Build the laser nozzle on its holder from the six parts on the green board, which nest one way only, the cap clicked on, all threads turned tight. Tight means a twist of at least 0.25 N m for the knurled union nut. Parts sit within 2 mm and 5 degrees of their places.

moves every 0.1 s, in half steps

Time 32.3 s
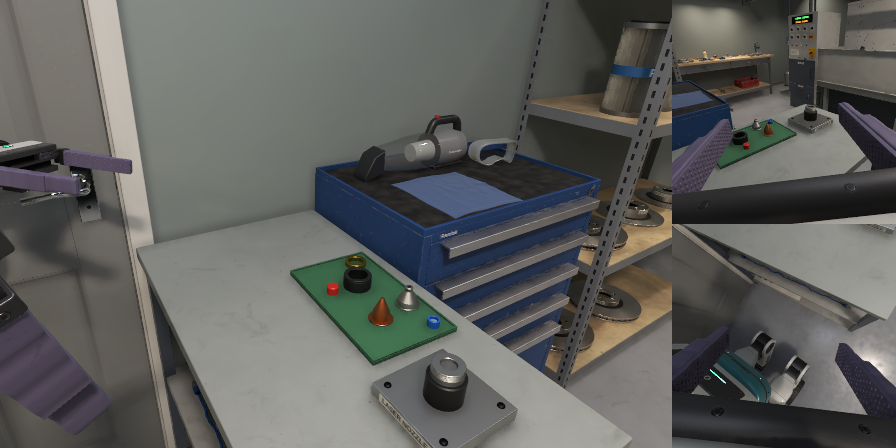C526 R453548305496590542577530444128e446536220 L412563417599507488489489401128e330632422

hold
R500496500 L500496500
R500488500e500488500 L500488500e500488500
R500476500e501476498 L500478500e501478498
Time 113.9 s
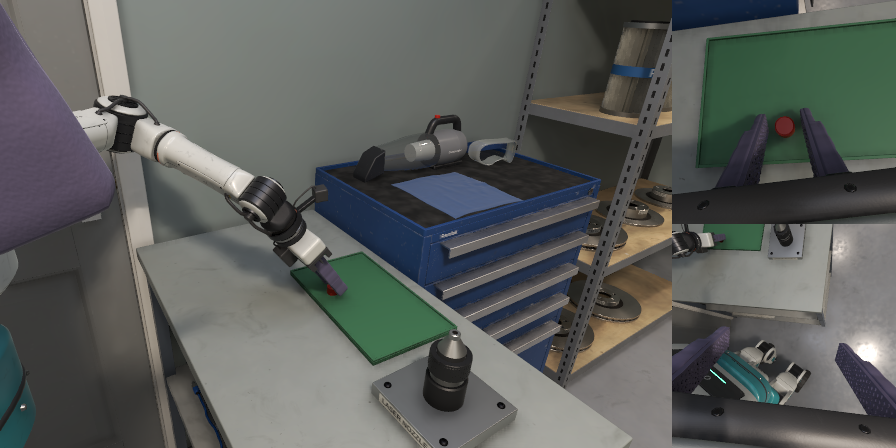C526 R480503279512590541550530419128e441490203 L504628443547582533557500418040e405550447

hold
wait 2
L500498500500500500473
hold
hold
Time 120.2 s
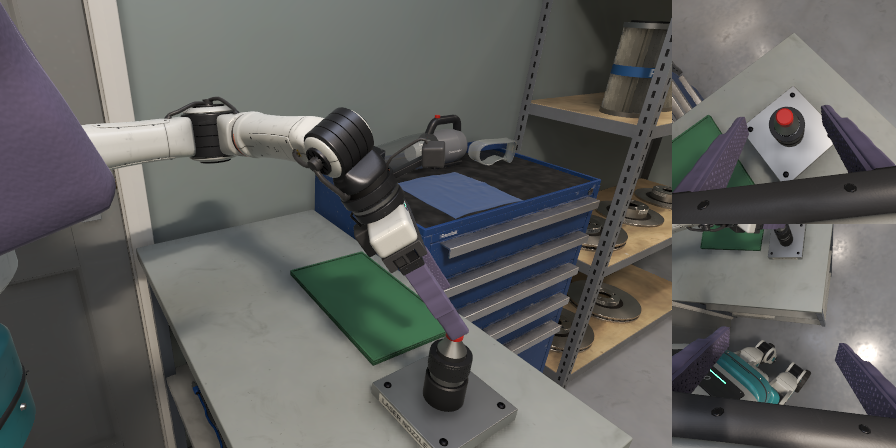C526 R480503279512590541550530419128e441490202 L539587371558581500501500400089e452547426

L443438500
L441446500
L452460499
L468472500
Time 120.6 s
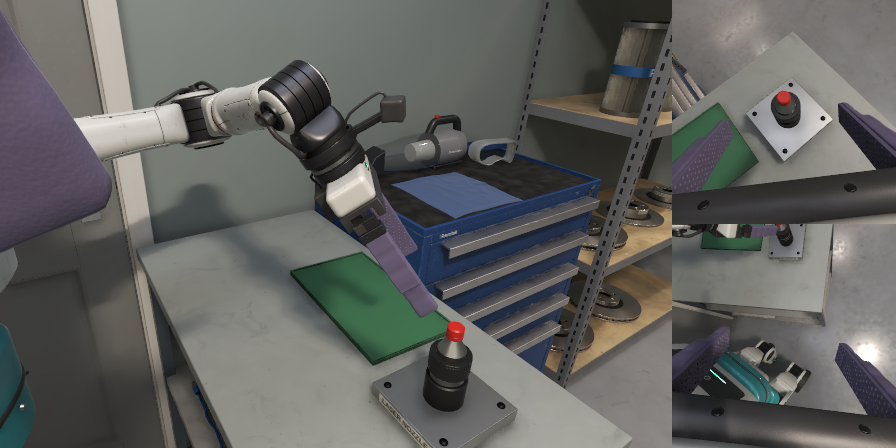C526 R480503279512590541550530419128e441490202 L528577371558581500501500400128e447542430

L485486501
hold
L500500500
hold
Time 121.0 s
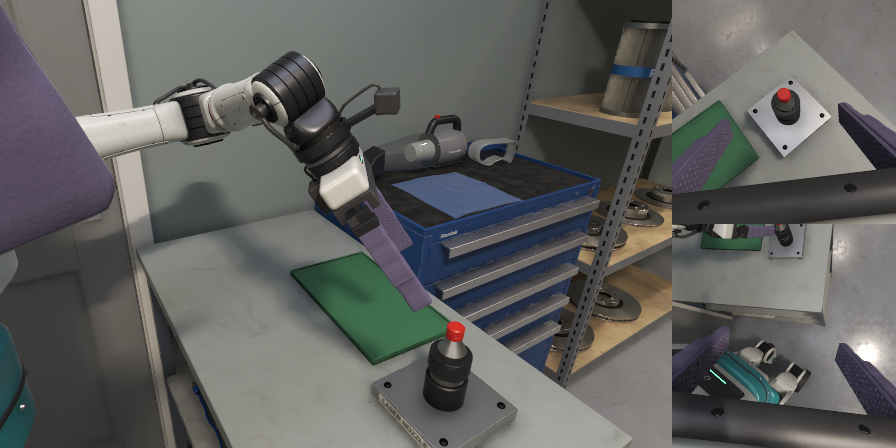C526 R480503279512590541550530419128e441490202 L527575371558582500501500400128e447541430

hold
hold
hold
hold
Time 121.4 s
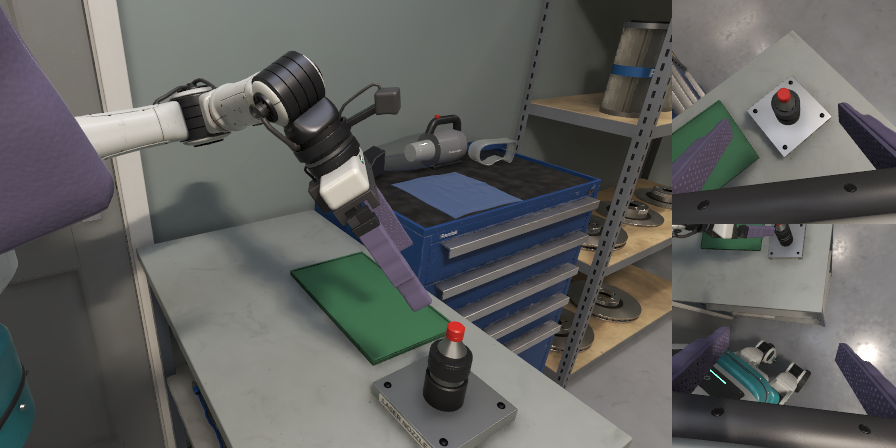C526 R480503279512590541550530419128e441490202 L527575371558582500501500400128e447541430

hold
hold
hold
hold
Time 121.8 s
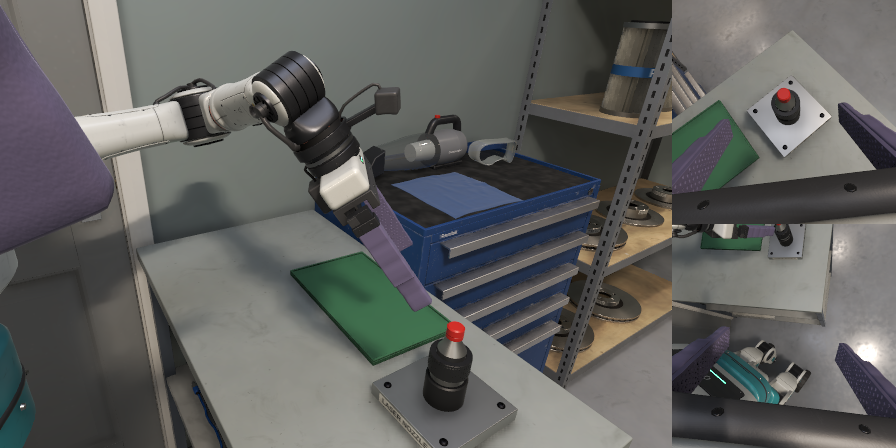C526 R480503279512590541550530419128e441490202 L527575371558582500501500400128e447541430

done
